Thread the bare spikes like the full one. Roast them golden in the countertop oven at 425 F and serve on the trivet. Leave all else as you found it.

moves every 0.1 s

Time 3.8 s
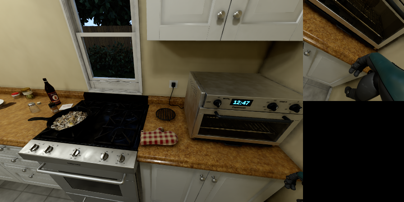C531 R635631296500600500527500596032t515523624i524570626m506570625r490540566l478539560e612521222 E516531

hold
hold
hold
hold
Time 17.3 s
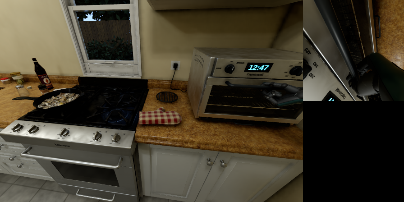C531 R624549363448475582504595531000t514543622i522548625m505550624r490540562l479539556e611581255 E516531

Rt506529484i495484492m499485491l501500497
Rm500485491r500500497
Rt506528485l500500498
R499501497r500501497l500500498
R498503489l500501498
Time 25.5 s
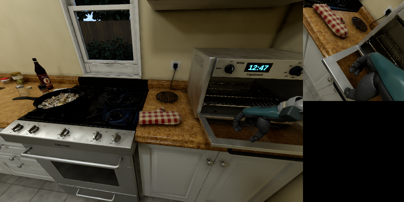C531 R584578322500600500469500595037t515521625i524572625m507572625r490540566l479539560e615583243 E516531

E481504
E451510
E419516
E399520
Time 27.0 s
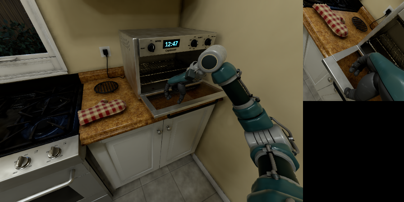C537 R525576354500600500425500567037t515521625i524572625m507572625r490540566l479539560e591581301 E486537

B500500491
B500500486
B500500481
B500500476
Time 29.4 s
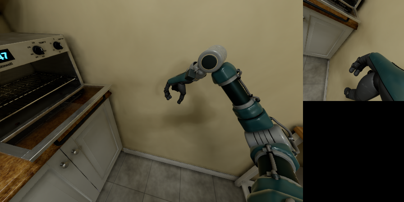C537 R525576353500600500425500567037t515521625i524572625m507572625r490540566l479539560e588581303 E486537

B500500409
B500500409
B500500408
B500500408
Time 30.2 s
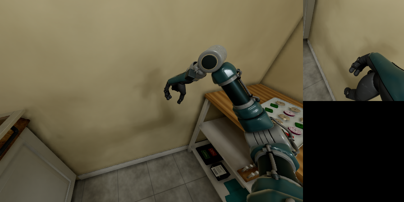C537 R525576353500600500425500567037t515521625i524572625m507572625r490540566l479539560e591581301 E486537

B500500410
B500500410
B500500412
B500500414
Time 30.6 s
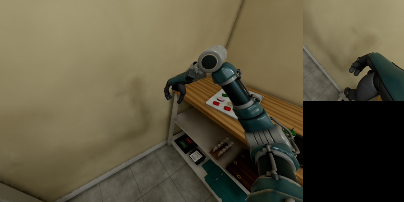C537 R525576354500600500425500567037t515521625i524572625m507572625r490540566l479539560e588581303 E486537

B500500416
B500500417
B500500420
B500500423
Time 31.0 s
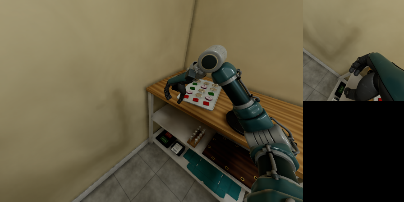C537 R525576354500600500425500567037t515521625i524572625m507572625r490540566l479539560e589581303 E486537

B500500426
B500500428
B500500431
B500500435
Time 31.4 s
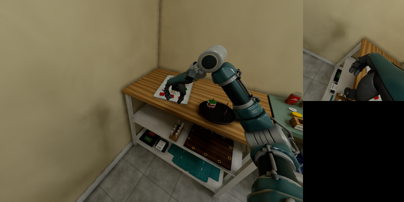C537 R525576354500600500425500567037t515521625i524572625m507572625r490540566l479539560e589581303 E486537

B500500439
B500500443
B500500446
B500500450
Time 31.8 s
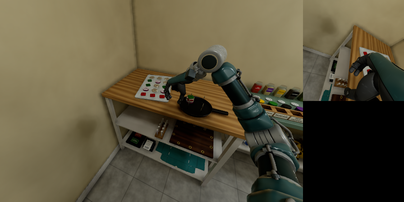C537 R525576354500600500425500567037t515521625i524572625m507572625r490540566l479539560e589581302 E486537

B500500454
B500500459
B500500463
B500500468
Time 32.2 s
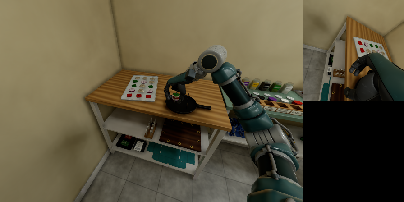C537 R525576354500600500425500567037t515521625i524572625m507572625r490540566l479539560e590581302 E486537

B500500472
B500500477
B500500482
B500500487
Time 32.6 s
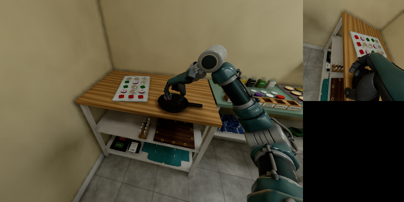C537 R525576354500600500425500567037t515521625i524572625m507572625r490540566l479539560e591581301 E486537

B500500491
hold
hold
hold
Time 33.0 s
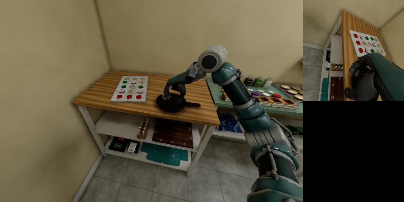C537 R525576354500600500425500567037t515521625i524572625m507572625r490540566l479539560e591581301 E486537

hold
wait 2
B503502499
B508505496
B515510493
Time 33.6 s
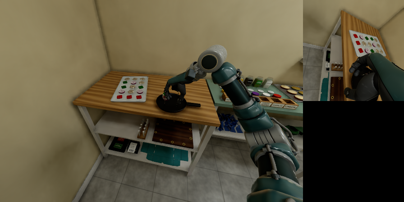C537 R525576354500600500425500567037t515521625i524572625m507572625r490540566l479539560e590581301 E486537

B521514490
B528519488
B534522485
B539525482
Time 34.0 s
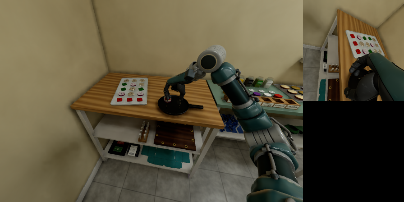C537 R524576354500600500425500567037t515521625i524572625m507572625r490540566l479539560e590581301 E486537

B544528480
B548531478
B552533476
B554535475
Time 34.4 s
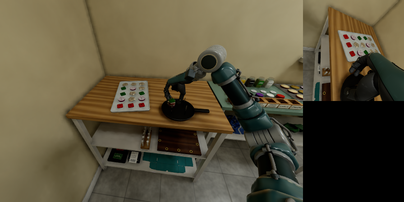C537 R524576354500600500425500567037t515521625i524572625m507572625r490540566l479539560e591581301 E486537

B557536474
B559537473
B560538472
B560538472
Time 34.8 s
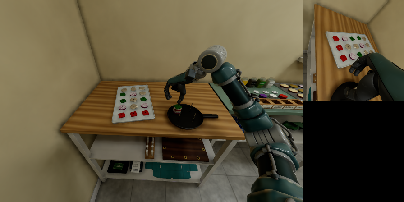C537 R525576354500600500425500567037t515521625i524572625m507572625r490540566l479539560e589581302 E486537

B559538473
B558537474
B555536475
B553534476
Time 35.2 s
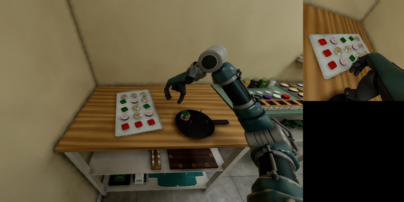C537 R525576354500600500425500567037t515521625i524572625m507572625r490540566l479539560e591581300 E486537

B549531477
B545529479
B540526481
B536523484
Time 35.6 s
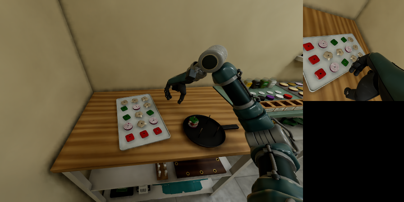C537 R525576353500600500425500567037t515521625i524572625m507572625r490540566l479539560e592581300 E486537

B530519486
B524516489
B517512492
B511507495
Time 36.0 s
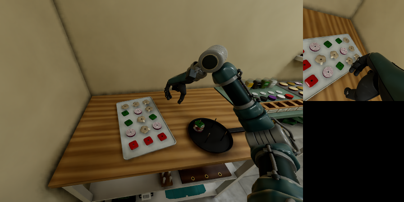C537 R525576353500600500425500567037t515521625i524572625m507572625r490540566l479539560e592581300 E486537

hold
hold
hold
hold
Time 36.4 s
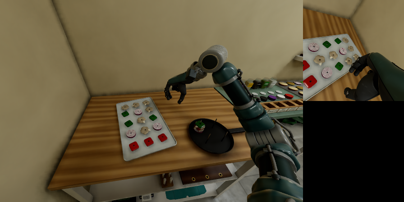C537 R525576353500600500425500567037t515521625i524572625m507572625r490540566l479539560e591581300 E486537

hold
R496505500500505500500t500498500i500502500m500503500
R494511499500510500500t500493500i500508500m500508500
R491518499500515500500t500490500i500511500m500511500
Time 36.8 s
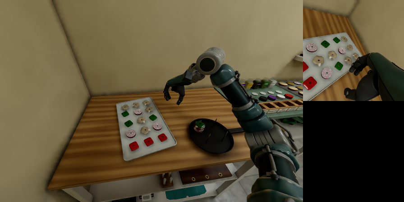C537 R524577354500600500428500570039t515520625i524573625m507574625r490540566l479539560e591582300 E486537

R489520499501517500500
R488522500501518500500
R488522500501519499500
R488523500500519499500
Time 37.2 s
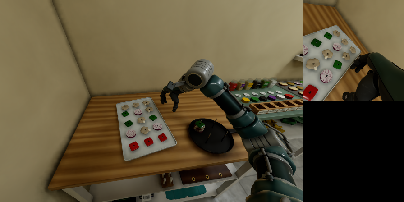C537 R519587354500600500450500587058t515511625i524583625m507583625r490540566l479539560e590586300 E486537

R488522499500519500500
R488522499500519500500
R488522500500519500500
R488522500500519499500
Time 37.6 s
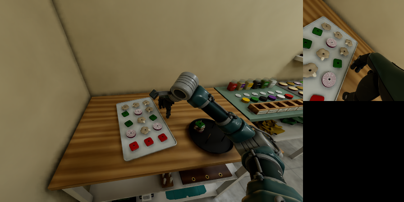C537 R515596355500600500475500597058t515511625i524583625m507583625r490540566l479539560e585590301 E486537

R489523500501519499500
R489523499501519499500
R488522499500519500500
R488521500500518500500
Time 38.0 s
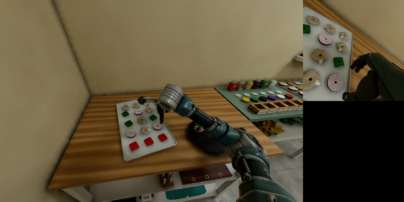C537 R511605355500600500499500600058t515511625i524583625m507583625r490540566l479539560e578596303 E486537

R489521500500517500500
R491517499500514499500
R493512499500511499500
R496506499501506500500
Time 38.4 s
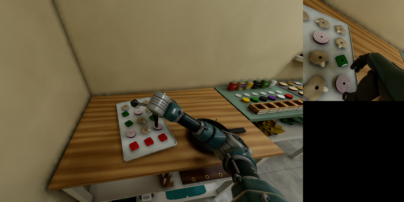C537 R507613355500600500521500598058t515511625i524583625m507583625r490540566l479539560e571600305 E486537

hold
hold
hold
R499507499
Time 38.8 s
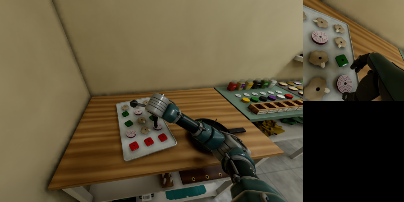C537 R507614355500600500525500597058t515511625i524583625m507583625r490540566l479539560e571601305 E486537

R500515499500501499500
R500519498
R500516498500500500500
R499514498
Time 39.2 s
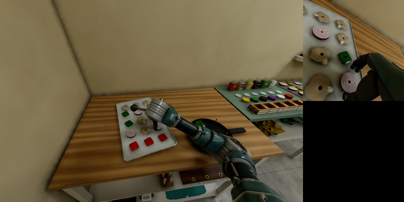C537 R507620355501600500525500597058t515511625i524583625m507583625r490540566l479539560e572604302 E486537

R500513499
R499508499
hold
hold
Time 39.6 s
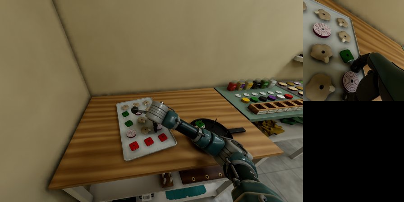C537 R507623356500600500525500597058t515510625i524583625m507583625r490540566l479539560e572605302 E486537

R499502498t500503499i500497500m500497500
R499500498t500505499i500495500m500495500
R499499498t500505500
R499499498t500505500i500495500m500495500
Ri500495500m500495500
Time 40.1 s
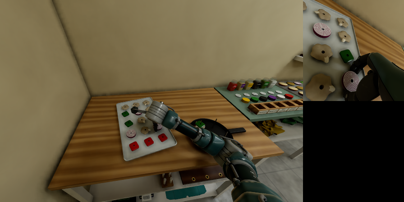C537 R507623355500600500525500597049t515515624i524579625m507578625r490540566l479539560e572605301 E486537

Rt500504500i500495500m500495500
Rt500499500i500495500m500501500
Ri500495500m500501500
Rt500501500i499500500m500499500
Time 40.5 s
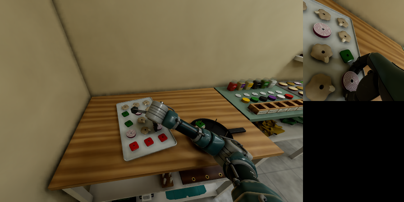C537 R507623355500600500525500597046t515515624i524574625m507577625r490540566l479539560e572605301 E486537

Rt500507500i499499500m500496500r500500499l500500499
R500499499t501510499i499498499m500495499r500500497l500500497
R500495499l501500497
R501484499i500496499m500495499r500500497e501491506
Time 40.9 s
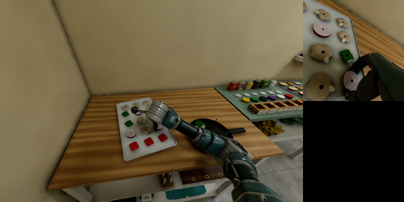C537 R507622355500600500525500597043t515517624i524574625m507575625r490540564l479539557e572604302 E486537

R504472498t500507499r500500497l501501498
R518466494l500500498
R533468490r500500497l500500498e534472496
R545474487r500500497l500500498e551461487
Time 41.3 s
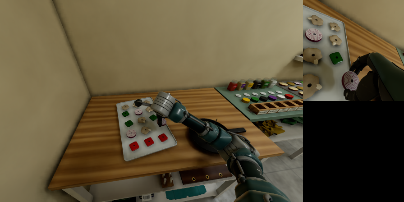C537 R514610353500600500525500597042t515517624i524574625m507575625r490540561l479539555e579597303 E486537

R550479485e553463478
R550483484e550472469
R550485485r500501499l500501499e547474463
R551487485e547468456
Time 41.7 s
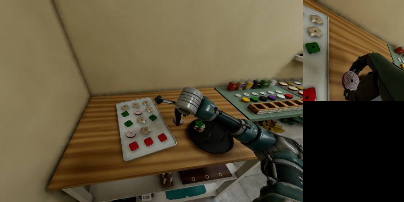C537 R532604348500600500525500597042t515517624i524574625m507575625r490540559l479540553e599584291 E486537

R553489485499500500500
R553492484r500501499l500501499
R553494484
R552497484
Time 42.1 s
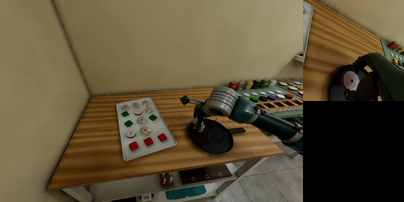C537 R556600341500600499525500597042t515517624i524574625m507575625r490541558l478541552e616563268 E486537

R552499484e511415435
R552500484e500429440
R551500485e494448448
R542500488
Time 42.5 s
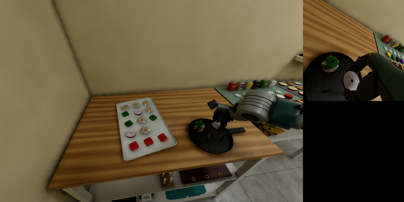C537 R577600335500600499525501597042t515517624i524574625m507575625r490541558l478542552e618534245 E486537

R531500491
R516500495
hold
hold
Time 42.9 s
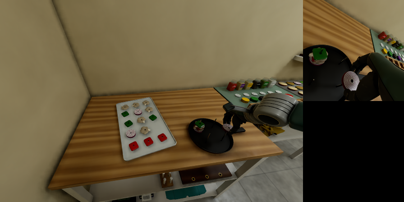C537 R586600333500600500525500597042t515517624i524574625m507575625r490541558l478542552e616529238 E486537

R499499500
hold
R499500499
R499505498
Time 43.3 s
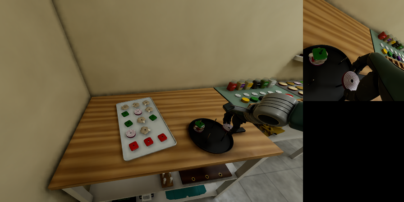C537 R586601333500600500525500597042t515517624i524574625m507575625r490541558l478542552e616529238 E486537

R499510498
R499512499
R498512499
R498513499
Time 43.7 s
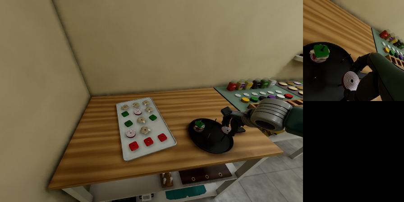C537 R586605333500600499525500597042t515517624i524574625m507575625r490541558l478542552e616530239 E486537

R499516499
R500524499
R500530499
R499531499
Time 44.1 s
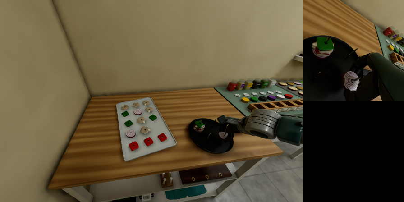C537 R586616333500600499525501597042t515517624i524574625m507575625r490541558l478542552e618533243 E486537

R499527499
R499516499
hold
hold
R499499499
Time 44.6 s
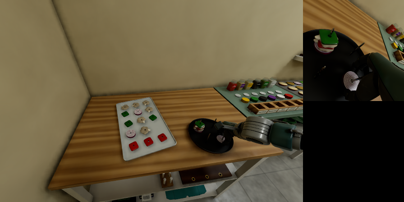C537 R586622333500600499525501597042t515517624i524574625m507575625r490541558l478542552e618536245 E486537

Rt500506499i500498500m499497499r500501500
R499499500t500502500i500499500m500499500
R499495500t500499500i500501500m500501500r500499500
R499484499t500499500i500501500r500499500
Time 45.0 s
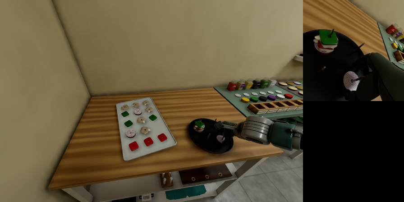C537 R586621333500600499525501597044t515516624i524574625m507575625r490542558l478542552e618536245 E486537

R499471499t500498500i500502500m500502500
R498457500t500498500i500503500m500503500
R494452500500499500500t500494500i500506500m500507500r500500501l500499501
R479460501500496500500t500495500i500507500r500499504l501498503
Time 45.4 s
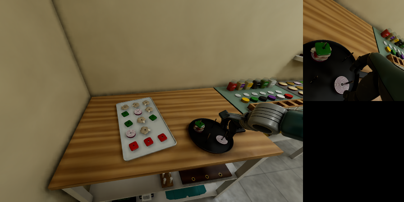C537 R585606333501600500524500597050t515513624i524578625m507579626r490541558l478541552e617530240 E486537

R462474503500492500500t500497500l500499502
R450488505500490500500l501498503
R446497505500490500500r500500502l501498503
R444501505500490501500r500500502
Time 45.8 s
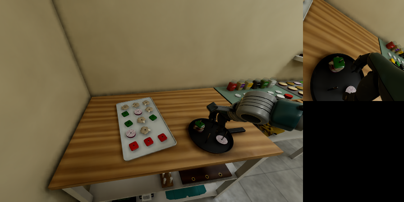C537 R567599335501600500512500599058t515510624i524583625m507583625r490540562l479539556e618537249 E486537

R444502505500490501500r500500502l500500502
R444503504500490500500r500500502
R444504504500490500500r500500502l500500501
R444506505500489500500l500500501e472571554
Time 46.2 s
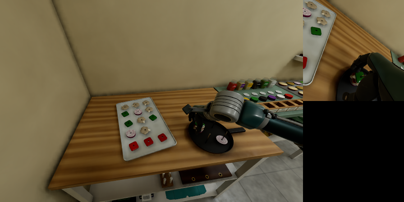C537 R545601337500600500498500600058t515510624i524583625m507583625r491540564l479538558e616565270 E486537

R443507504500489500500r500500502l500500501
R444508504500489500500
R445509503500490500500l500501501
R446510503500490500500
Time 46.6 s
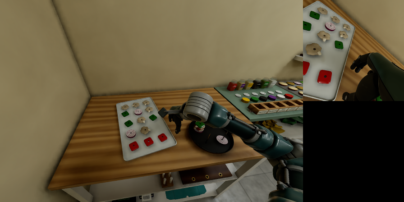C537 R523604339500600500483501599058t515510624i524583625m507583625r491540566l478539559e600586289 E486537

R445510503500490500500
R445510503500490500500
R445509503501490500500
R446509503501490500500
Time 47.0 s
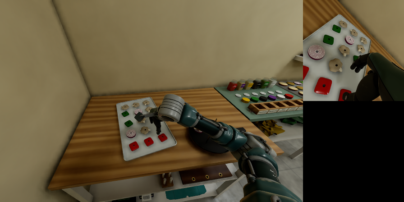C537 R501608341501600499470501595058t515510624i524583625m507583625r491540566l478539559e582595302 E486537

R447509504500490501500
R447509504500490501500
R450509503501490500500
R458507502501492500500
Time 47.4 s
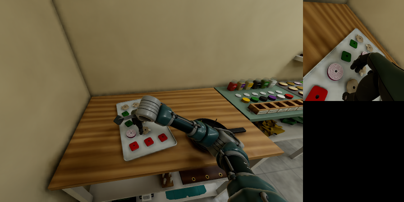C537 R482612343501600499458501591058t515510624i524583625m507583625r491540566l478539559e564599309 E486537

R469505501500494501500
R484502500e491499503
R495501499
R500500499501500500500
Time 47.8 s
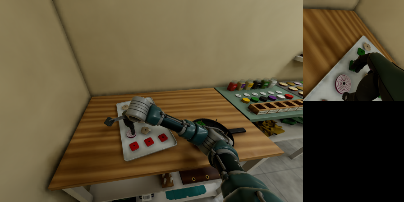C537 R472614344500600499452501587058t515510624i524583625m507583625r491540566l478539559e559599311 E486537

hold
R499501499
R498510498
R498520496
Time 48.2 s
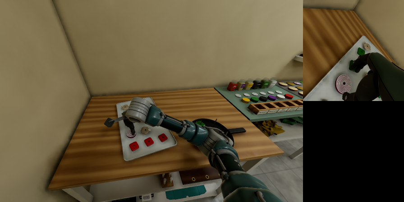C537 R472615344500600500451500587058t515510624i524583625m507583625r491540566l478539559e559600310 E486537

R499524496
R499520498
R499512499
hold
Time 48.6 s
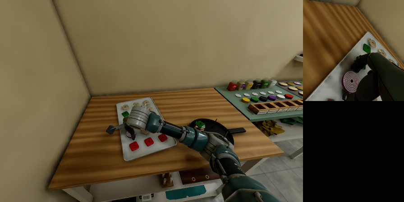C537 R471623343500600500451500587058t515510624i524583625m507583625r491540566l478539559e560603308 E486537

hold
R500501499t500505500i500494500m500495500
R500500499
Rt500505500
